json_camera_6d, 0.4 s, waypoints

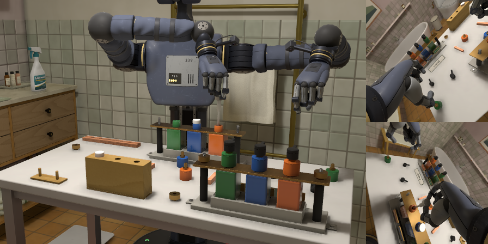R 104 -64 1219, 0 97 23, 29 22 -93, 10, tips 17 29 107, 18 63 108, 6 45 62, -10 43 56, -22 42 51. L 327 -28 1115, 0 97 23, 61 -18 77, 36, tips 15 -12 112, 15 -82 113, 6 -43 74, -10 -40 66, -21 -39 60. Base. Camera 1277, 0 -97 -24
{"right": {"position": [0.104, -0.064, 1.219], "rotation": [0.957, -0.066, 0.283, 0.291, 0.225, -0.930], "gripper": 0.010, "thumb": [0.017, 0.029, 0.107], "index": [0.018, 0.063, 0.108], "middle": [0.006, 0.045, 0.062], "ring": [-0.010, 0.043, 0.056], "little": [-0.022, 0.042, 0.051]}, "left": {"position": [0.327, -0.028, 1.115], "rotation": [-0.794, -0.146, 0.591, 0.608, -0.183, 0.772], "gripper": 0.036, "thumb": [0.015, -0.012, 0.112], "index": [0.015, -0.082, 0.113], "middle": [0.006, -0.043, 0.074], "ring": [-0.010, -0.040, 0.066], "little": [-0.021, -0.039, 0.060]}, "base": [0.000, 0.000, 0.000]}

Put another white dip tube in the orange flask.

{"right": {"position": [0.104, -0.049, 1.223], "rotation": [0.957, -0.066, 0.284, 0.292, 0.225, -0.930], "gripper": 0.000, "thumb": [0.018, 0.037, 0.103], "index": [0.020, 0.053, 0.103], "middle": [0.006, 0.045, 0.062], "ring": [-0.010, 0.043, 0.056], "little": [-0.021, 0.041, 0.051]}, "left": {"position": [0.327, -0.028, 1.115], "rotation": [-0.794, -0.146, 0.591, 0.608, -0.183, 0.772], "gripper": 0.036, "thumb": [0.015, -0.012, 0.112], "index": [0.015, -0.082, 0.112], "middle": [0.006, -0.044, 0.073], "ring": [-0.010, -0.040, 0.066], "little": [-0.021, -0.039, 0.060]}, "base": [0.000, 0.000, 0.000]}
